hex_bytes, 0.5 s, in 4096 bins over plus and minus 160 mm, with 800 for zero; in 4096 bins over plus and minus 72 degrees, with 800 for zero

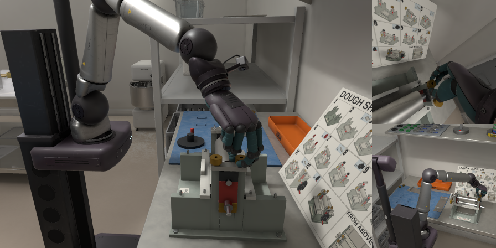R 101 255 495, 0 100 0, 58 0 -82, 13, tips 11 33 123, 24 64 124, 5 59 123, -10 43 56, -22 42 51. Base. Camera 439, -1 34 94, 100 2 0

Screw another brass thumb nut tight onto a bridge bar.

8097F37EF7FC803AF1FFF8197FE7F98007E17F880081F811800800800800800800800800800
